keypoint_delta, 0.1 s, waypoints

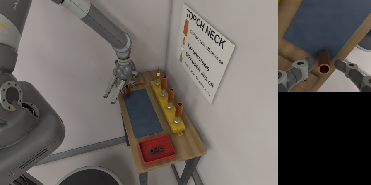R -88 686 686, -1 100 -1, -68 -1 -74, 39, tips 0 -33 176, 30 124 157, 0 30 178, -30 125 157. Base. Camera 1611, -2 73 69, 100 3 0

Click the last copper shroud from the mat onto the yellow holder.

R500522500498500497504500504t500503500i500500500m500499500r500500500
